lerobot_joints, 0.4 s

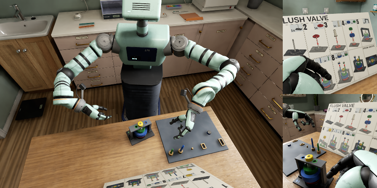R joints 64 56 -25 89 136 -85 39, 556 -141 161, -45 59 -67, 80 60 0, 21, tips 13 16 105, 13 63 105, 5 36 62. L joints 78 74 -52 104 87 -50 93, 633 171 176, 12 -69 -72, -98 -18 0, 37, tips 13 -5 105, 13 -74 105, 5 -36 63. Torso joints 149. Base. Camera 939 42 772, -64 -3 -77, -6 100 1
{"right_j1.pos": 63.9, "right_j2.pos": 56.2, "right_j3.pos": -25.4, "right_j4.pos": 88.7, "right_j5.pos": 136.1, "right_j6.pos": -85.1, "right_j7.pos": 39.1, "right_grip.pos": 26, "right_thumb_x.pos": 12.7, "right_thumb_y.pos": 16.4, "right_thumb_z.pos": 104.8, "right_index_x.pos": 12.7, "right_index_y.pos": 63.0, "right_index_z.pos": 105.3, "right_middle_x.pos": 5.4, "right_middle_y.pos": 36.5, "right_middle_z.pos": 62.3, "left_j1.pos": 78.0, "left_j2.pos": 74.5, "left_j3.pos": -52.1, "left_j4.pos": 104.0, "left_j5.pos": 87.3, "left_j6.pos": -50.3, "left_j7.pos": 92.9, "left_grip.pos": 46, "left_thumb_x.pos": 12.7, "left_thumb_y.pos": -5.3, "left_thumb_z.pos": 104.6, "left_index_x.pos": 12.9, "left_index_y.pos": -74.0, "left_index_z.pos": 105.5, "left_middle_x.pos": 5.1, "left_middle_y.pos": -36.4, "left_middle_z.pos": 62.5, "t1.pos": 149.1, "forward.pos": 0.0, "left.pos": 0.0, "turn_left.pos": 0.0}

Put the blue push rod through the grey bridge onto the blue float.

{"right_j1.pos": 63.9, "right_j2.pos": 56.2, "right_j3.pos": -25.4, "right_j4.pos": 88.7, "right_j5.pos": 136.1, "right_j6.pos": -85.2, "right_j7.pos": 39.0, "right_grip.pos": 26, "right_thumb_x.pos": 12.5, "right_thumb_y.pos": 16.4, "right_thumb_z.pos": 104.8, "right_index_x.pos": 12.7, "right_index_y.pos": 63.4, "right_index_z.pos": 104.8, "right_middle_x.pos": 5.4, "right_middle_y.pos": 36.8, "right_middle_z.pos": 61.6, "left_j1.pos": 71.2, "left_j2.pos": 78.0, "left_j3.pos": -51.7, "left_j4.pos": 98.1, "left_j5.pos": 87.2, "left_j6.pos": -44.4, "left_j7.pos": 85.1, "left_grip.pos": 17, "left_thumb_x.pos": 12.6, "left_thumb_y.pos": -21.7, "left_thumb_z.pos": 104.7, "left_index_x.pos": 12.8, "left_index_y.pos": -59.2, "left_index_z.pos": 105.7, "left_middle_x.pos": 5.1, "left_middle_y.pos": -36.4, "left_middle_z.pos": 62.4, "t1.pos": 149.1, "forward.pos": 0.0, "left.pos": 0.0, "turn_left.pos": 0.0}
